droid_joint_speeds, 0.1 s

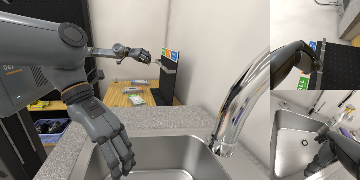R joints 110 89 -105 117 -108 75 -93, 521 -262 192, 0 0 -100, 82 -57 0, 96, tips 17 -13 122, 29 106 123, 6 107 125, -18 107 121. L joints 2 90 -4 102 -52 8 97, 634 363 288, 81 17 -56, -48 74 -47, 16, tips 17 -31 124, 25 -63 125, 6 -63 125, -13 -56 121. Torso joints 597. Base. Camera 593 -466 440, -5 92 -40, 100 5 0

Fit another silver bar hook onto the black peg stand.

[0.00, 0.00, 0.00, 0.00, 0.00, 0.00, 0.00, 0.00, 0.000, 0.000, 0.000, 0.000, 0.000, 0.000, 0.000, 0.000, 0.000, 0.000, 0.000, 0.000, 0.46, -0.43, -0.55, 0.11, 0.07, -1.02, 0.22, 0.99, 0.000, 0.000, 0.000, 0.000, 0.000, 0.000, 0.000, 0.000, 0.000, 0.000, 0.000, 0.000, 0.001, 0.000, 0.000, 0.00]
